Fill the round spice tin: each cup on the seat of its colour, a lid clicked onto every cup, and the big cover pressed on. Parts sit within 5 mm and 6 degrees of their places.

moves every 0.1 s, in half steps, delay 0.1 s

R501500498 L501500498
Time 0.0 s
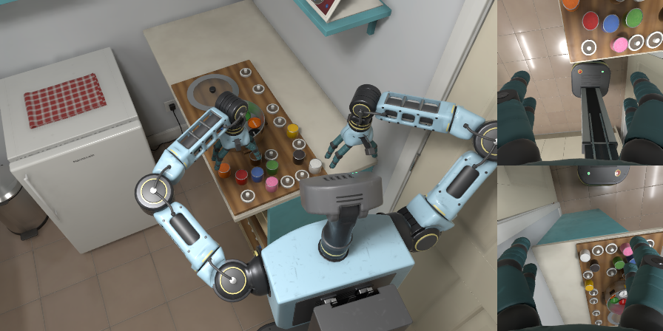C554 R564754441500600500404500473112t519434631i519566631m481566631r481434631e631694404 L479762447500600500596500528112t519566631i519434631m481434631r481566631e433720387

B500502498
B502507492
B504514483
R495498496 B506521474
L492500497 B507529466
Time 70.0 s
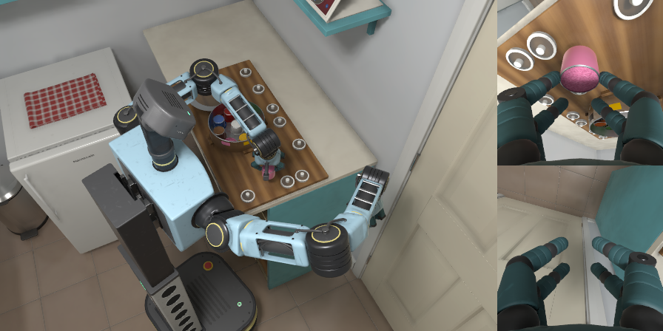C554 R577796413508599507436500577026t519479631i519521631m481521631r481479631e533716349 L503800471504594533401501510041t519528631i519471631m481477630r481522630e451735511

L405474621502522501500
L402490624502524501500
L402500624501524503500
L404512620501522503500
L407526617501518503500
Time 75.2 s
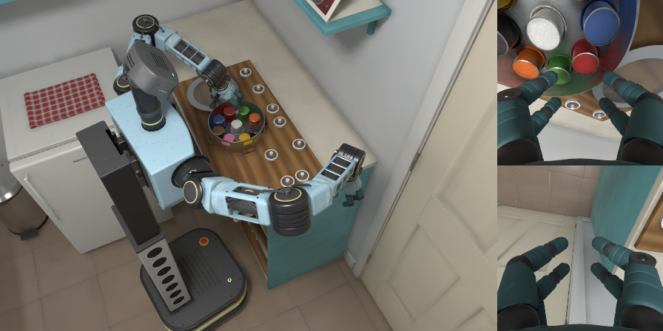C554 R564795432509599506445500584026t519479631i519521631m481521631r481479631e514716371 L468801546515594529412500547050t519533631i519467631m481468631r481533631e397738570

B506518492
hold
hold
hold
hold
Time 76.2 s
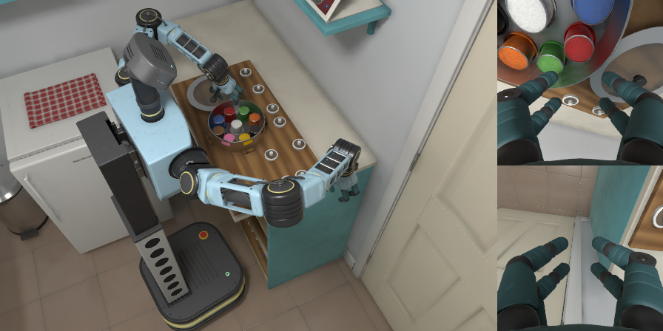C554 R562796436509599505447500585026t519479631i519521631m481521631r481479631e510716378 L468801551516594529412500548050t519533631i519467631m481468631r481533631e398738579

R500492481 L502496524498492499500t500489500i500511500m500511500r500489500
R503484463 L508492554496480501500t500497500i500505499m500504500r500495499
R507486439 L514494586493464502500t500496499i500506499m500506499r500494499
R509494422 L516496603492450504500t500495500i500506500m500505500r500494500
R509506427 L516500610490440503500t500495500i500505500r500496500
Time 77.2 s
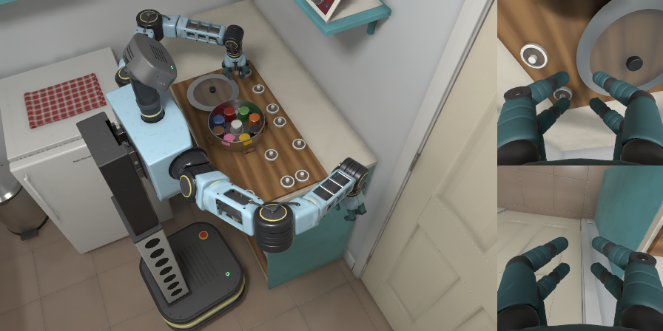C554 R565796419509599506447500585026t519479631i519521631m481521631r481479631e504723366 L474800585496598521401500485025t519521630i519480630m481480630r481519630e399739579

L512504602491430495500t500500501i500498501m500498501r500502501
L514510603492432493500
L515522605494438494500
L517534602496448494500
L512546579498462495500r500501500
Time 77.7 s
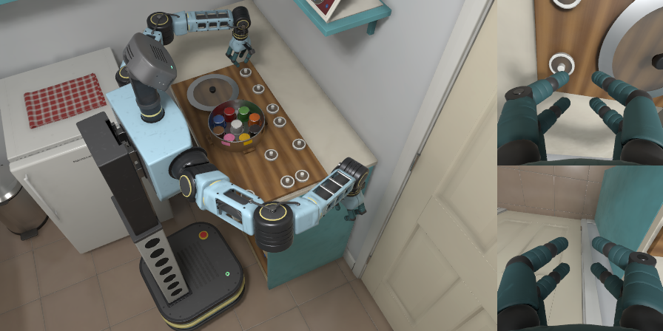C554 R565796419509599506447500585026t519479631i519521631m481521631r481479631e504723366 L477803608491599510421499438025t519521631i519479631m481479631r481520631e408741578

L507550551499478496500
L502536524
L501518509
hold
L498500499
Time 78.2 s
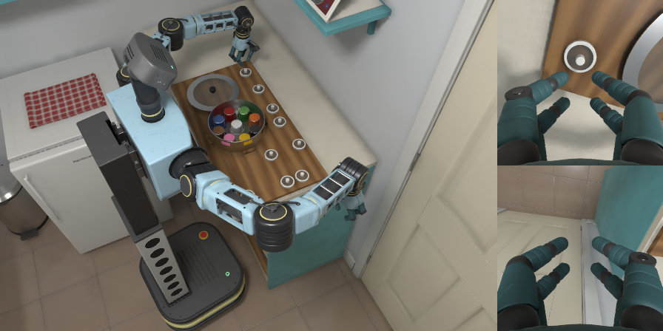C554 R565796419509599506447500585026t519479631i519521631m481521631r481479631e504723366 L479811617492599507430500428026t519521631i519479631m481479631r481521631e416745576

hold
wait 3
R499498497
hold
L498500499500498500500
R496498499501500498500
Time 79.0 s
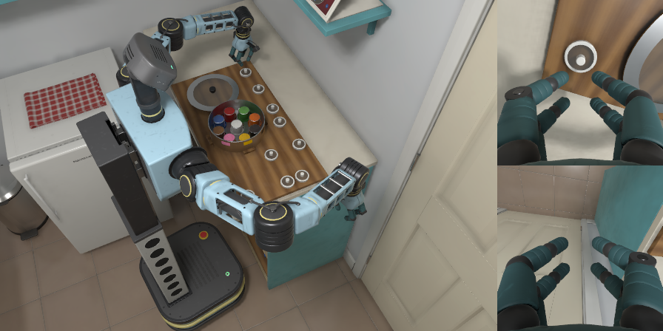C554 R565796419509599506447500585026t519479631i519521631m481521631r481479631e504722366 L479811617492599508430500428026t519521631i519479631m481479631r481521631e416745576

hold
L496498499
L497508497
L500528494
L500546494
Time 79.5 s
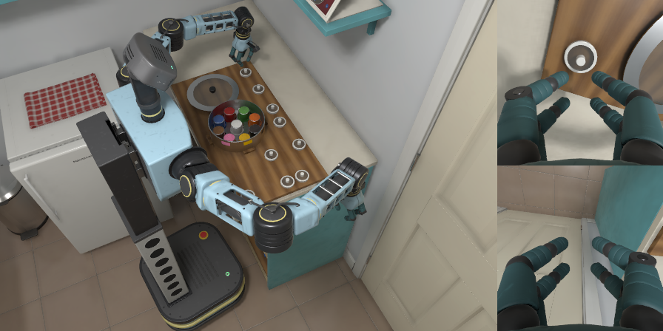C554 R565796419510599506447500585026t519479631i519521631m481521631r481479631e504723366 L479812617492599508431500428026t519521631i519479631m481479631r481521631e417746575

L499550496
L497544497
L496530499
L496518499
hold
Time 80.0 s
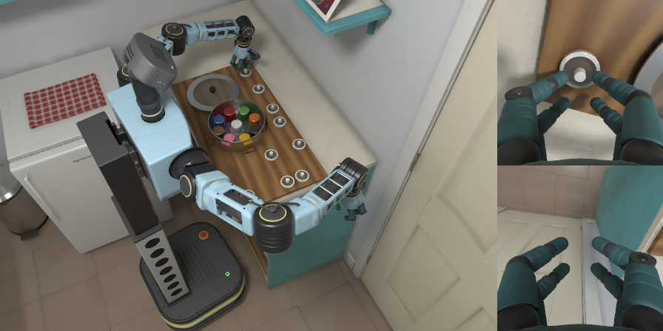C554 R565796419509599506447500585026t519479631i519521631m481521631r481479631e504723366 L479822617492599507431500428026t519521631i519479631m481479631r481521631e418750575

hold
hold
Lt500494500i500505500m500505500r500495500
hold
Lt500494500i500506500m500505500r500495500
Lt500495500i500506500m500505500r500495500
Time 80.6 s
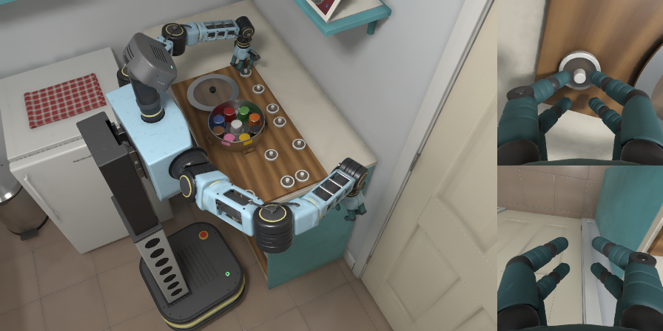C554 R565796419509599506447500585026t519479631i519521631m481521631r481479631e504723366 L479822616492599507431500428019t519517631i519482631m481482631r481518631e418750574

Lt500498499i500503499m500502499r500498499
Lt500495498i500507497m500507497r500493497
L497484497m500506498r500494498
L498454495
L494424475503500499500e469458514
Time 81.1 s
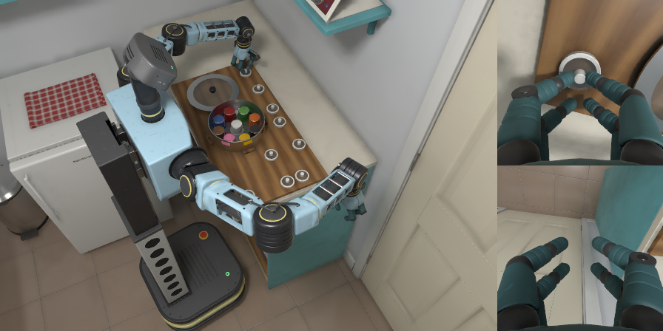C554 R565796419509599506447500585026t519479631i519521631m481521631r481479631e504723366 L479822616492599508431500428010t519513631i519487630m481489629r481511629e418750575

L491406442
L483412405
L481434376
L479460358
L480482348
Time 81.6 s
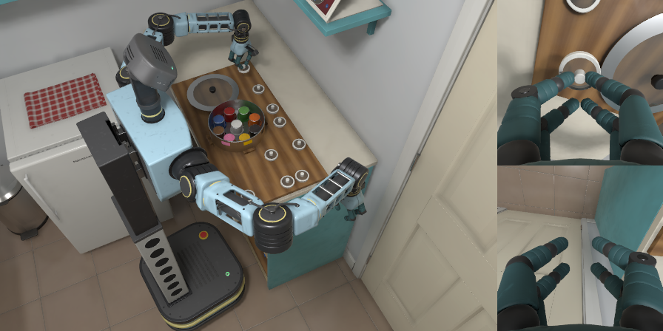C554 R565796419509599506447500585026t519479631i519521631m481521631r481479631e503723366 L477805602493599510431502428010t519512631i519487630m481492629r481509629e407741578

L479494346
L479500346
L479500346
L479500346e527494495
L478502348497502501500e536492494
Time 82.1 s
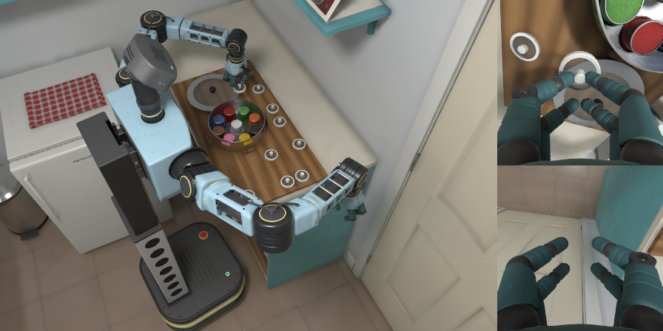C554 R565796419509599506447500585026t519479631i519521631m481521631r481479631e504723366 L473802569493599510431502428010t519512631i519487630m481492629r481509629e402740579

Re502500501 L479506350
L482512368
L484516397
L488516434
L493510468
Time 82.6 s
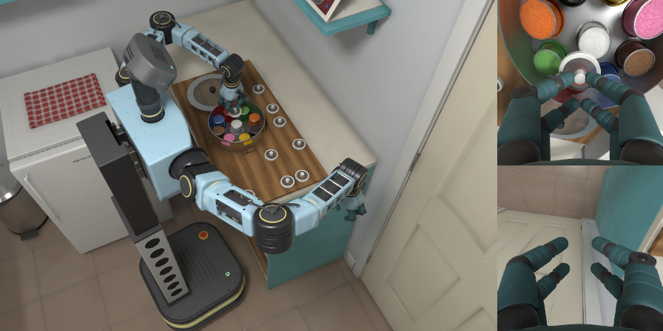C554 R565796419509599506447500585026t519479631i519521631m481521631r481479631e504723366 L470804538492599510430502429010t519512631i519487630m481492629r481509629e412740577

L496504488
hold
hold
hold
L506512496497500501500
L512524490
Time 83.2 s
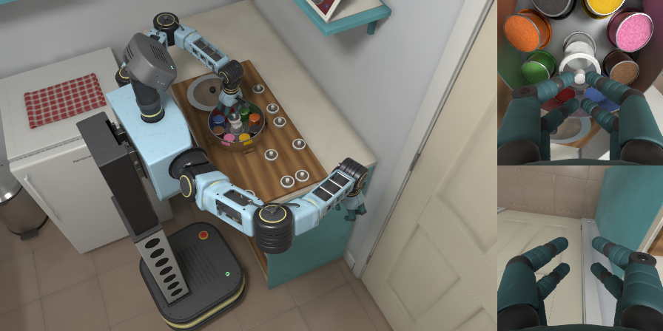C554 R565796419509599506447500585026t519479631i519521631m481521631r481479631e504723366 L469805534492599509430501429010t519512631i519487630m481492629r481509629e414740577

L510530491
L504528495
L498522499
L497520501
L497520501
